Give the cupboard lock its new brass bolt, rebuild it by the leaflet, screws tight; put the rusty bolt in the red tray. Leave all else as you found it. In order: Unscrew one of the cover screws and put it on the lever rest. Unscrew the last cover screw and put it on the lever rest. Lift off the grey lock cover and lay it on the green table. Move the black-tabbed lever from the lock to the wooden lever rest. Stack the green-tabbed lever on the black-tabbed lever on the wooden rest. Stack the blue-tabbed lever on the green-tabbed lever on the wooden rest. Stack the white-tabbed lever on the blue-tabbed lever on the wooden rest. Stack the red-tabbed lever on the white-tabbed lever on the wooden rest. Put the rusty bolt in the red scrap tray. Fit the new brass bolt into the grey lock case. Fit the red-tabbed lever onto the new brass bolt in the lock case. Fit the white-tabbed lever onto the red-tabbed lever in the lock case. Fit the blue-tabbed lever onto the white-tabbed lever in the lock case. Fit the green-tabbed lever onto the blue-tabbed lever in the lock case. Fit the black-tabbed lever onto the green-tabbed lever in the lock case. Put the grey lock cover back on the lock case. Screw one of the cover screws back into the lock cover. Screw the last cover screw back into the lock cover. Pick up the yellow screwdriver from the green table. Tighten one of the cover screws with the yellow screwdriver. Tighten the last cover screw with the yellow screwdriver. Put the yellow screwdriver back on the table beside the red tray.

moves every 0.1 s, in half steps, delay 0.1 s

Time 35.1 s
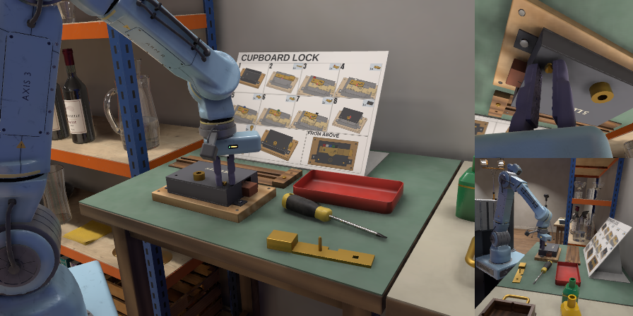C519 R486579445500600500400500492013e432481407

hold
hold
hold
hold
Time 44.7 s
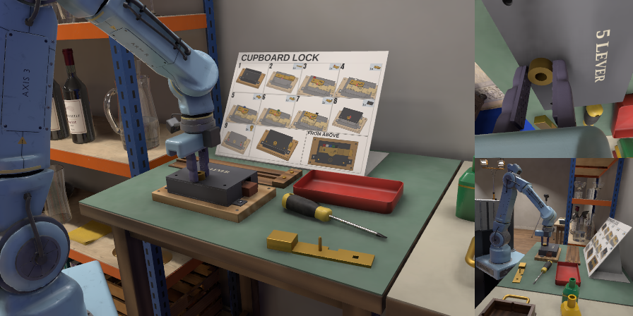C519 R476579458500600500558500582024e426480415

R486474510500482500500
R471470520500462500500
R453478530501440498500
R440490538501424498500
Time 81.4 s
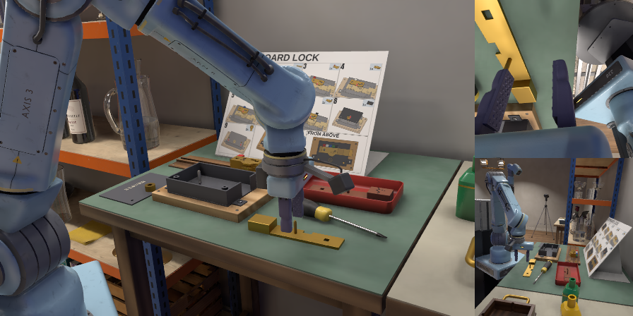C519 R513582402500600500455500411044e447485387

R485500535500504500500
R474500557500508500500
R469500568499510502500
R472500563500508500500
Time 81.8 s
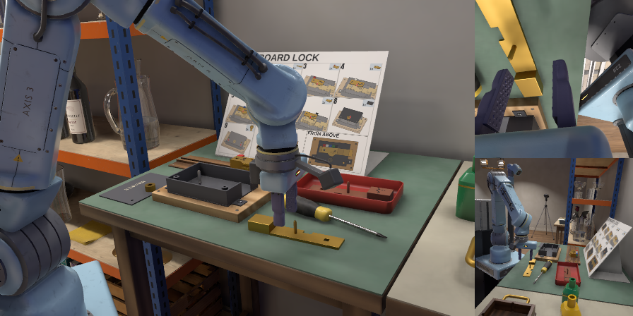C519 R509582409500600500452500412044e446484390

R482500545
R489500522500502500500
hold
hold
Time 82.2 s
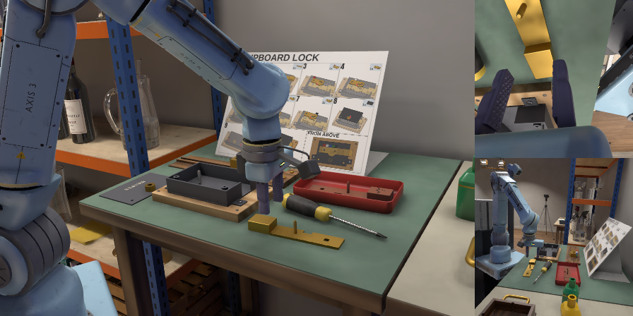C519 R505582419500600500449500414044e444484394

hold
R500510500
R500524500
R500536500
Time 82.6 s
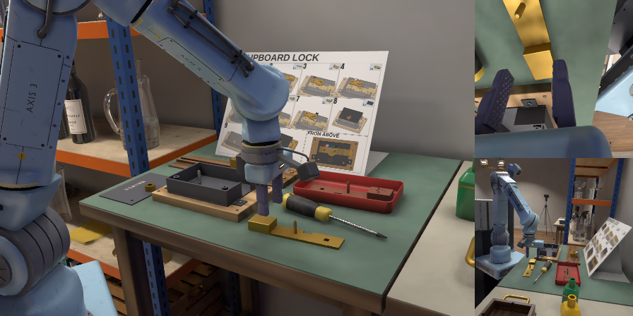C519 R505583419500600500449500414044e444484394

R500540500
R500538500
R500532500
R501518503
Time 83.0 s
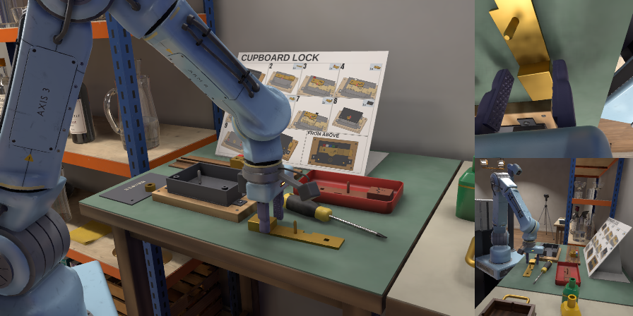C519 R505592419500600500449500414044e450486393

R503508505
hold
hold
R500500500500500500460
R500500500500500500460
R500500500500500500460
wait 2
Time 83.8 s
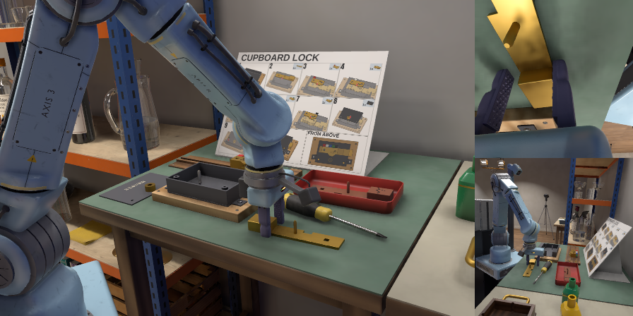C519 R505593419500600500449500414044e452487394

hold
R500500500500500500460
hold
hold
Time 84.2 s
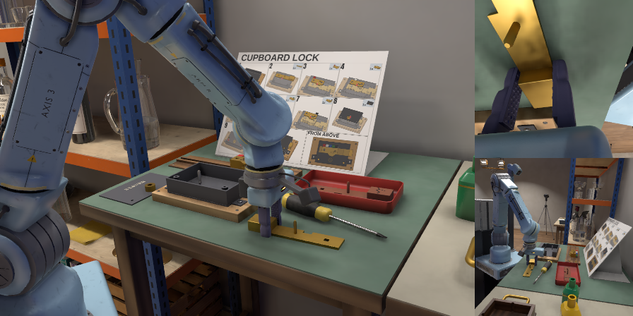C519 R505593419500600500449500414032e452487394

hold
hold
hold
R500484500
R500466500
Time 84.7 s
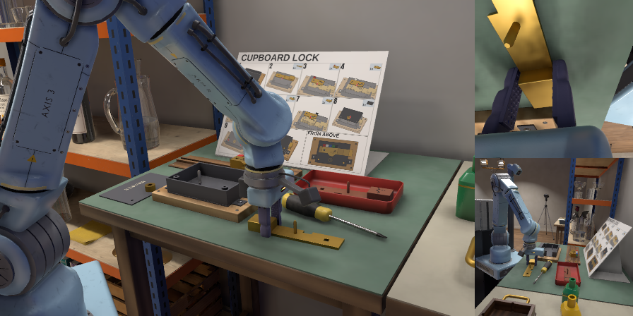C519 R505593419499600500449500414032e452487393

R500444500
R501430503500504500500
R499432510500524500500
R496450520500546500500
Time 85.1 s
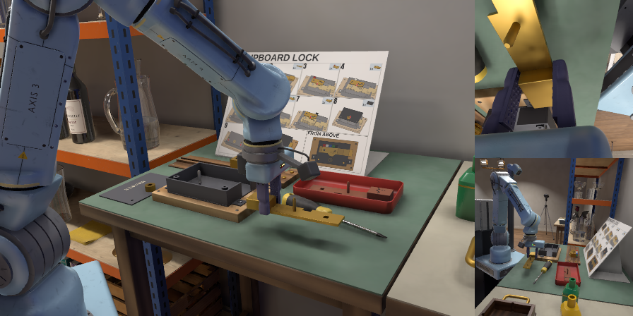C519 R505581420500600500446500416032e445484394

R493472529500566500500
R491490535500580500500
R490498539500586500500
R490498539501584498500
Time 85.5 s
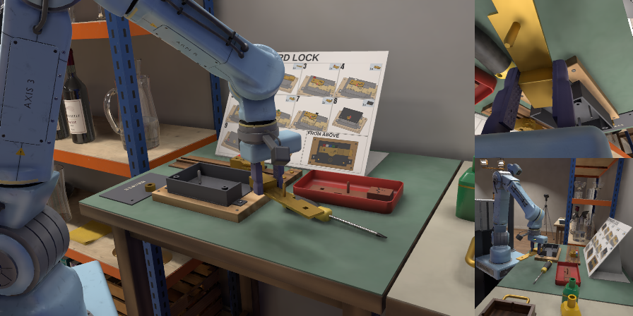C519 R504576426499600500410499456032e441482398

R490498539501584498500
R490498539500588500500
R492498539498588499500
R491498537498588499500
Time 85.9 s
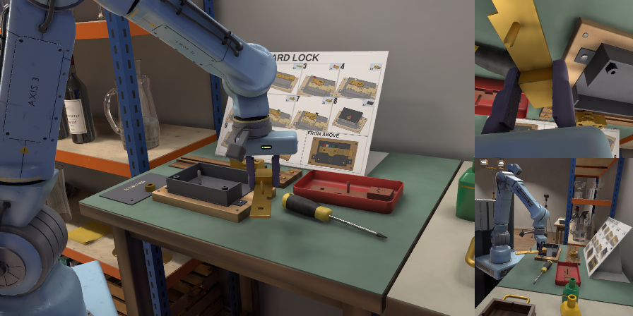C519 R501576435500600501402500520032e440482402

R491498537500586500500
R491498537500586500500
R490500539500586500500
R490500539500586500500
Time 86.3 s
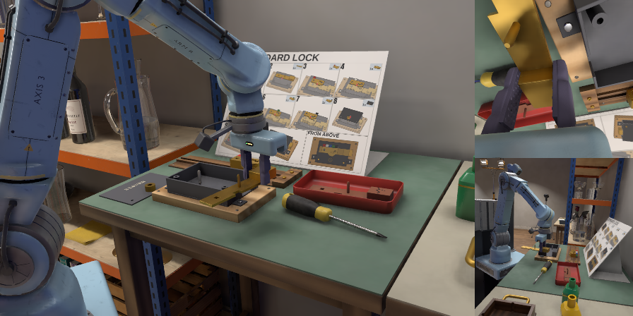C519 R500576442500600500429500570032e440483406

R490498539500588500500
R491498537499588502500
R491498537499588502500
R491498537500586500500
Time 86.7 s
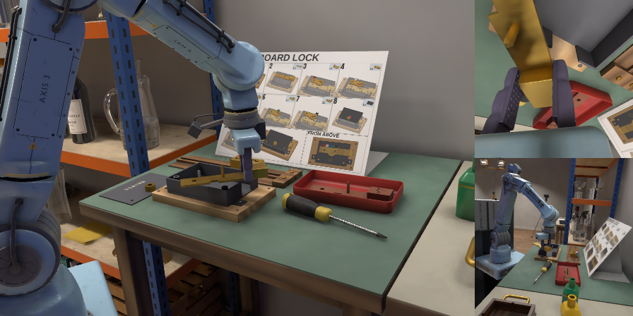C519 R497576450500600500487500599032e440483411

R489498534500578500500
R492500531500570500500
R495506522499550502500e509504511
R496510513499532502500e511504505
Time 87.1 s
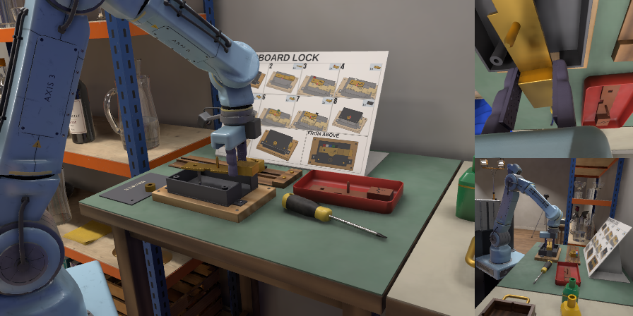C519 R496576458501600500545500589032e440484415

R498508506500516500500
hold
hold
R501496498
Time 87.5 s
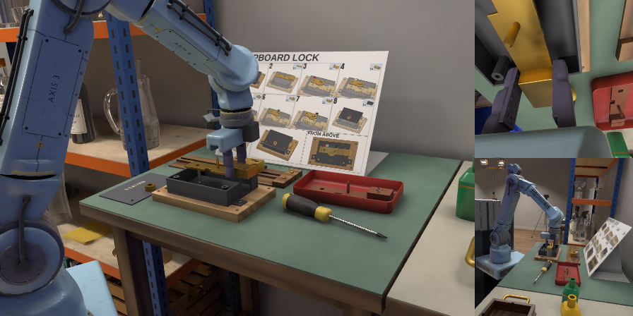C519 R495578460501600500558500582032e441484416

R500498500
R500502500
R500510500499502502500
R500518500
R500526500
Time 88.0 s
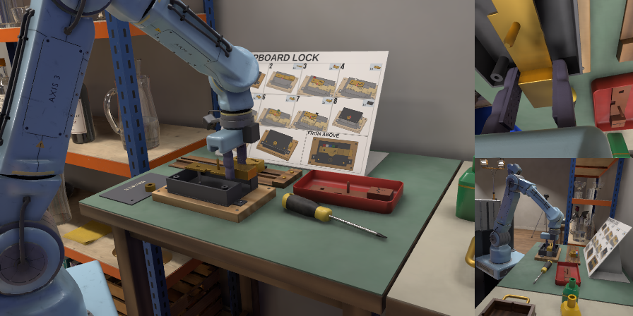C519 R495579460500600500558500581032e442485417

R500530500
R500528500
R500522500
R500514500
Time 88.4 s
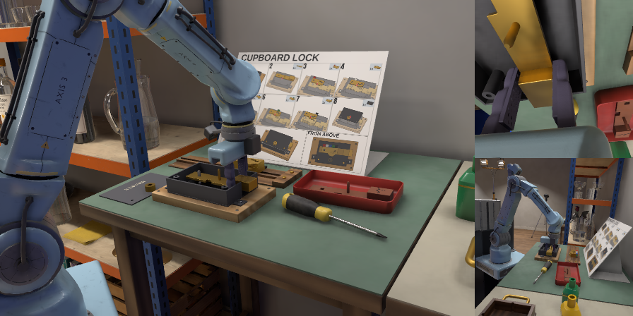C519 R495585460500600499558501581032e445486419

R500506500
hold
hold
R500500500
R500502500
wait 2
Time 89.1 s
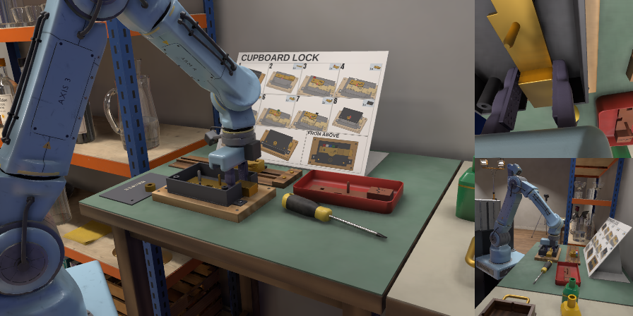C519 R495587460500600499558500581032e446487419

R500498500
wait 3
R500500500500500500510
R500500500500500500509
hold
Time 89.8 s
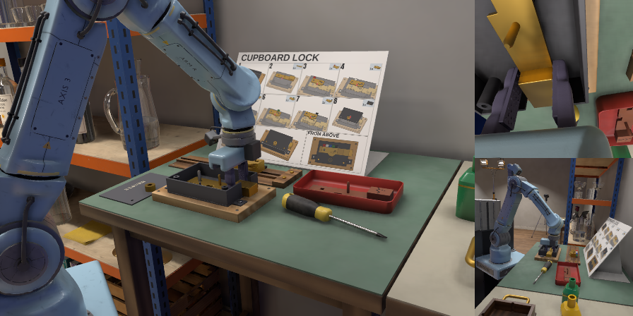C519 R495587460500600499558500581032e446487419

hold
R500498500
R501490503
R501476503
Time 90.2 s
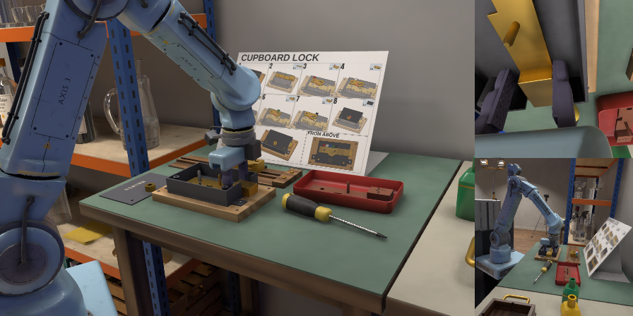C519 R495587460500600499558501581041e446487419

R501458503
R502448513
R502456547
R505472579
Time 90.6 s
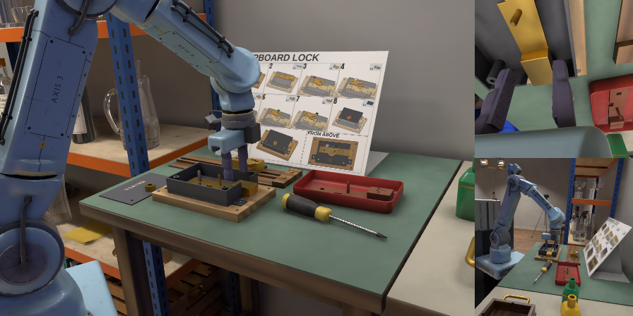C519 R496579461500600499558500581041e443485418

R508488597
R507498600
R506502604
R505502598
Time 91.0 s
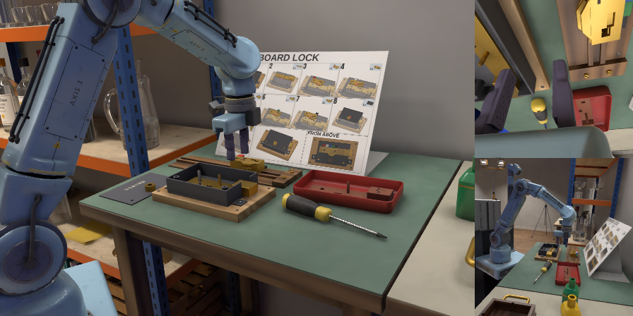C519 R497575483500600499558501581041e447490427

R506506590
R505512571
R504518543
R502518520503498499500
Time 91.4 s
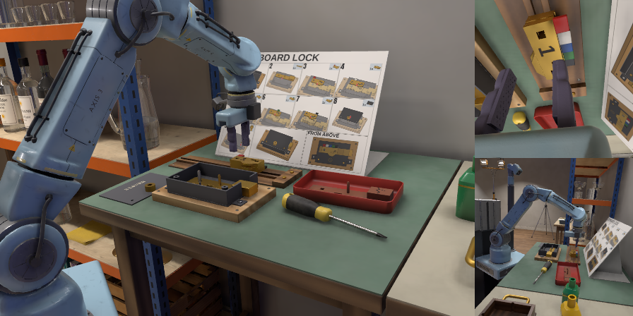C519 R498577501500600499558501581041e452497440

R500510506
hold
hold
hold
R500510500500498500500
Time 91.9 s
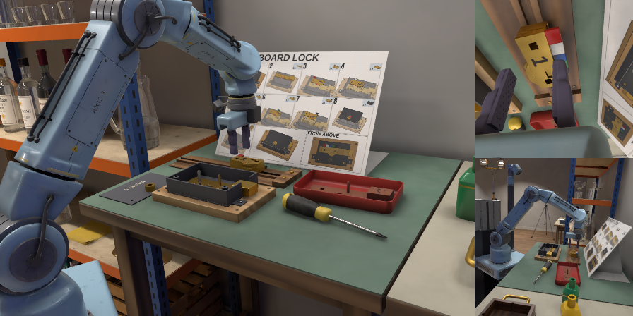C519 R498579502500600500558500582041e453499441

R500520500500496500500
R500526500500496500500
R498526499
R498518499
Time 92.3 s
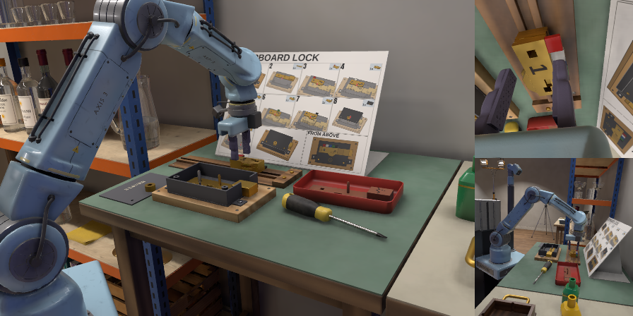C519 R498583502500600500556500583041e454500442

R497508497
hold
hold
hold
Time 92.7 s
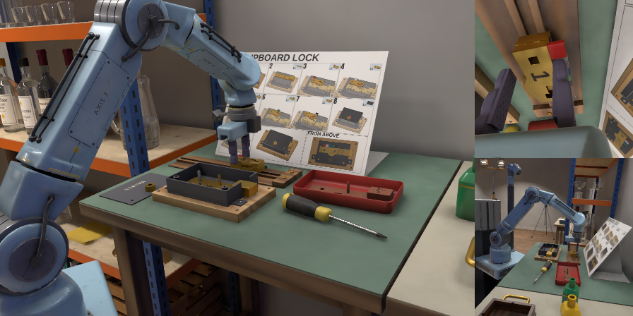C519 R498585502500600500556500583041e454500442

R500500500500498500460
hold
hold
hold
hold
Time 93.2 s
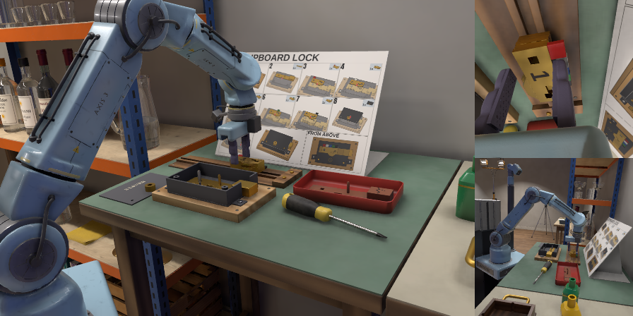C519 R498585502500600500555500583041e454500442

hold
hold
hold
hold
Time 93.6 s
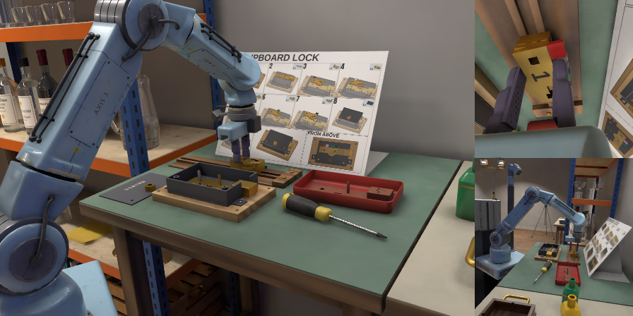C519 R498585502500600500555500583030e454500442

hold
R500482500
R497466495
R481458473500502500500
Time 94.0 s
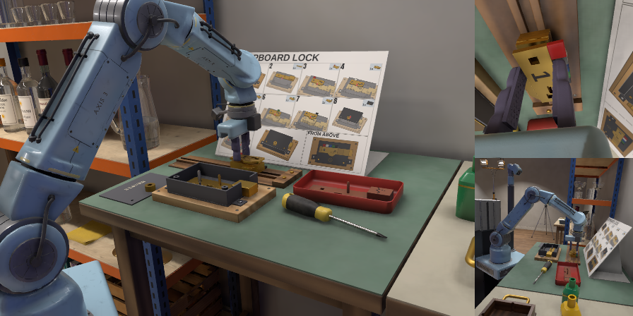C519 R498584502500600500555500583029e454500442

R464458447
R446472423500502500500
R435490411
R437498412499504502500
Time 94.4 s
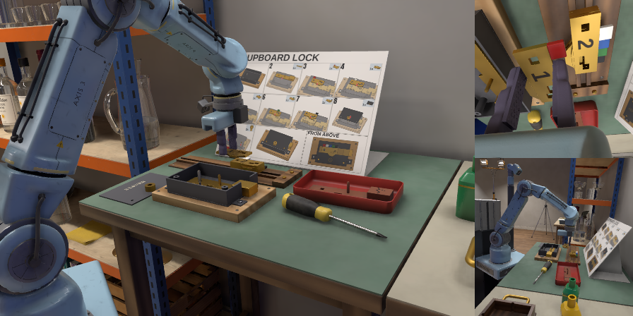C519 R490576491501600500556499583029e446491432

R442500417
R459506443498502499500
R475510467
R488508484
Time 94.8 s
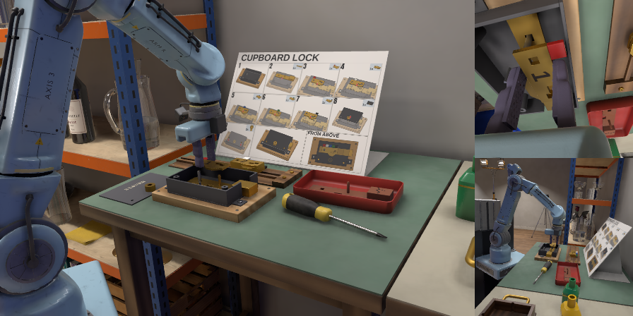C519 R478577474501600500558500581029e435483420

hold
hold
hold
R500506500500504500500
R500512500500506500500
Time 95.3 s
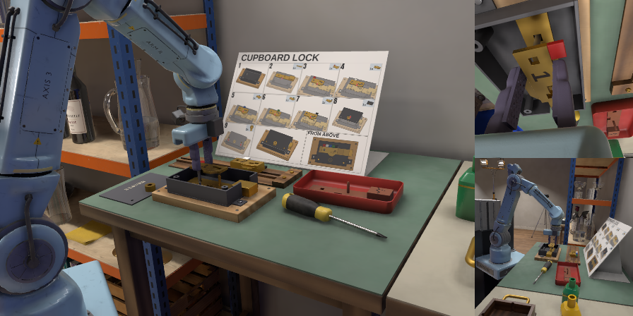C519 R477577472500600500558500581029e433483419

R500518500
R500522500
R500524500
R500522500
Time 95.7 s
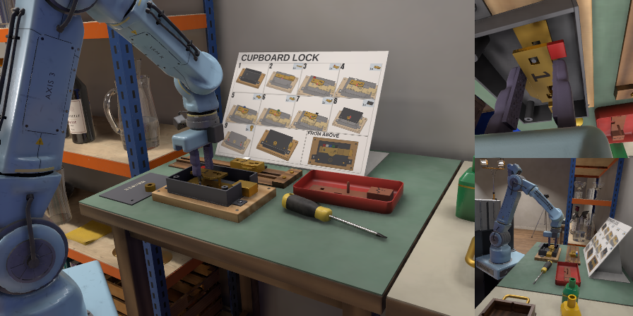C519 R477581472500600500560500580029e435484421

R500520500
R500514500
hold
hold
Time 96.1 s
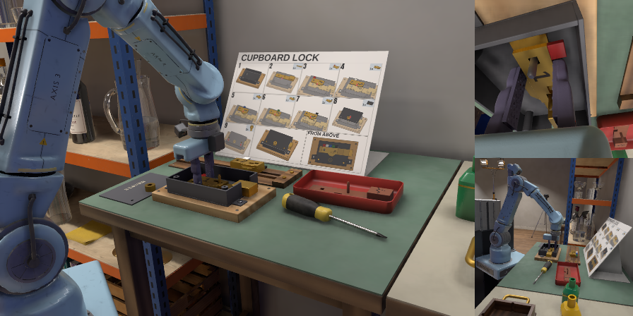C519 R477586472500600500560500580029e437485423

hold
R500502500500500500510
hold
hold
hold
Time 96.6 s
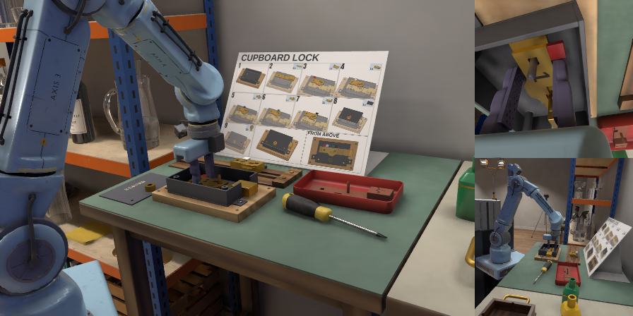C519 R477586472501600500560500580038e437485423

R499484502
R501458503
R512448523
R531460556
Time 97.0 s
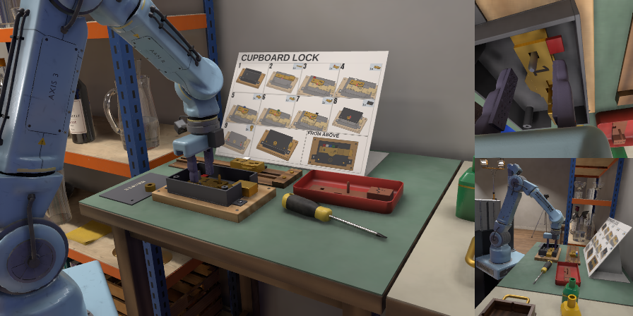C519 R477582473501600500560500580040e435484421

R546476588499498502500e548528546
R551490599
R553502600500498500500
R548510594
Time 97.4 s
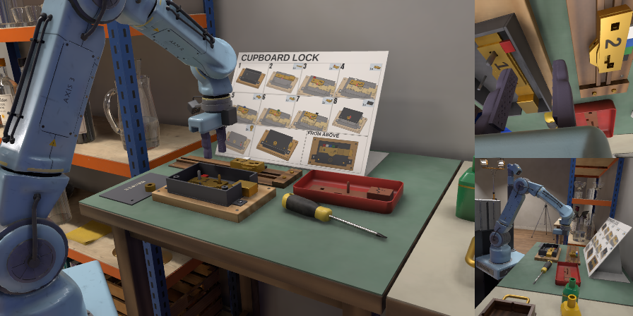C519 R486575489500600500560501580040e443489430

R538518573501498498500
R524526545
R511522520
R503512505
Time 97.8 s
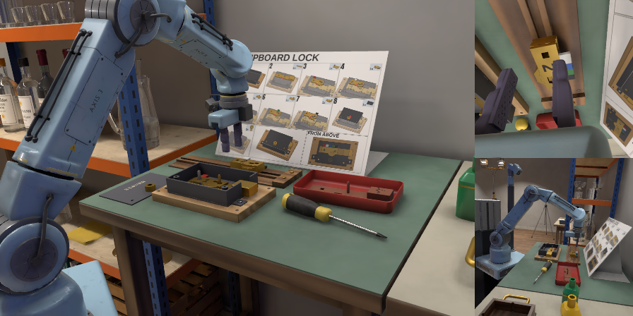C519 R493578504500600499558501581040e452498442

hold
hold
hold
R500508500500498500500
R500520500
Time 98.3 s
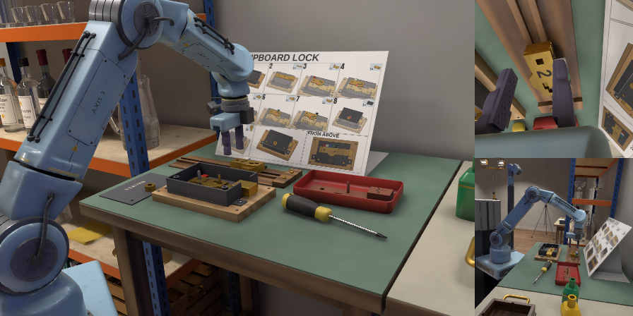C519 R494580505500600500558500581040e452499443

R501528498
R501526498
R499516497
R497506497
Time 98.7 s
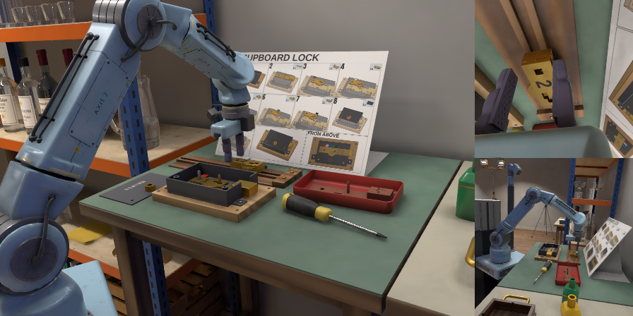C519 R494585505500600500558500582040e453500444

hold
hold
R500500500502500501461
hold
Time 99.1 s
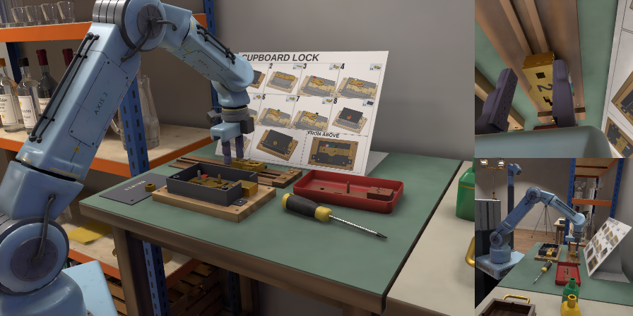C519 R494586505500600500558500582040e453500444

hold
hold
hold
hold
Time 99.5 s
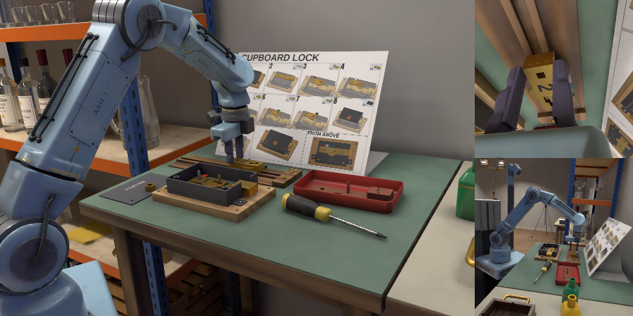C519 R494586505500600500558500582030e453500444

hold
hold
R500482500
R497464497
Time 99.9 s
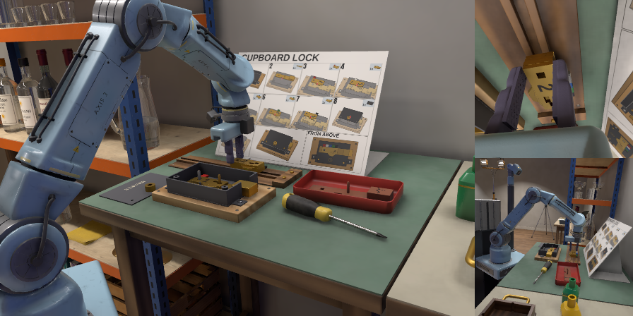C519 R494586505500600500558500582029e453500444

R482454476
R465454450
R446468425
R434488408
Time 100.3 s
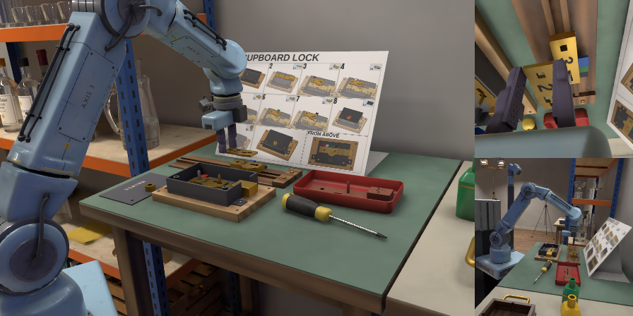C519 R489576497500600501558499582029e448494437

R435500407
R441500419497500501500
R458506441
R474510463
